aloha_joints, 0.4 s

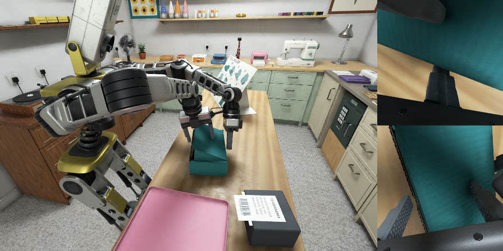R joints 115 21 -115 104 -81 63 168, 449 -38 94, 21 8 -97, 98 0 21, 84. L joints 96 3 -111 50 -56 65 38, 567 -30 46, 0 -34 -94, 0 94 -34, 0. Torso joints 377. Base. Camera 465 -660 514, -9 86 -51, 100 9 -2
[1.673, 0.061, -1.934, 0.867, -0.979, 1.142, 0.672, 0.00, 2.014, 0.374, -2.006, 1.815, -1.420, 1.101, 2.930, 0.76, 0.377, 0.000, 0.000, 0.000]

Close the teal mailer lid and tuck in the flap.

[1.674, 0.062, -1.935, 0.866, -0.980, 1.142, 0.671, 0.00, 1.995, 0.377, -2.027, 1.866, -1.461, 1.072, 2.983, 0.76, 0.377, 0.000, 0.000, 0.000]
